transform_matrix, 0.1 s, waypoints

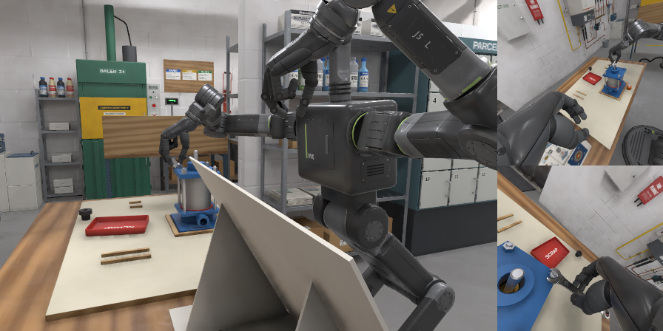R 482 -187 181, 4 -8 -100, 100 -6 4, 9, tips 16 32 125, 23 56 126, 7 56 125, -10 43 56, -22 42 51. L 360 331 343, -22 -31 -93, -82 58 0, 14, tips 15 -32 125, 24 -62 125, 6 -61 125, -10 -40 66, -21 -39 59. Base. Camera 660 886 343, -36 -92 -16, -93 37 1
right matrix: 0.063 0.997 0.039 0.482 0.995 -0.060 -0.080 -0.187 -0.077 0.044 -0.996 0.181; gripper: 0.009; thumb: 0.016 0.032 0.125; index: 0.023 0.056 0.126; middle: 0.007 0.056 0.125; ring: -0.010 0.043 0.056; little: -0.022 0.042 0.051
left matrix: -0.533 -0.818 -0.216 0.360 -0.757 0.576 -0.308 0.331 0.376 -0.001 -0.926 0.343; gripper: 0.014; thumb: 0.015 -0.032 0.125; index: 0.024 -0.062 0.125; middle: 0.006 -0.061 0.125; ring: -0.010 -0.040 0.066; little: -0.021 -0.039 0.059
base: 0.000 0.000 0.000

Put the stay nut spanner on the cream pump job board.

right matrix: 0.078 0.996 0.040 0.481 0.994 -0.074 -0.081 -0.191 -0.077 0.046 -0.996 0.181; gripper: 0.000; thumb: 0.017 0.042 0.122; index: 0.023 0.051 0.124; middle: 0.006 0.048 0.122
left matrix: -0.534 -0.818 -0.215 0.360 -0.758 0.576 -0.307 0.331 0.375 -0.001 -0.927 0.343; gripper: 0.015; middle: 0.006 -0.062 0.125
